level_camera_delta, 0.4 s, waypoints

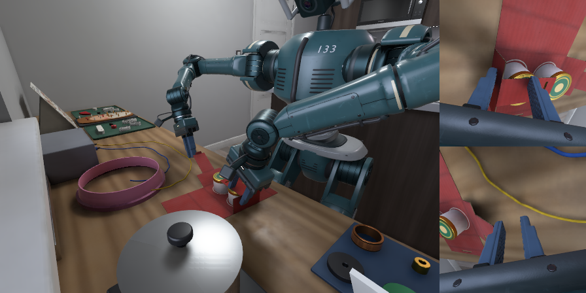R -106 310 699, 22 92 -33, -49 40 77, 22. L 39 318 470, -22 92 34, -50 -40 77, 44. Base. Camera 1147, -1 38 93, 100 3 0

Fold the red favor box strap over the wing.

R527478457488500493528 L499502502497500498499 B500500500
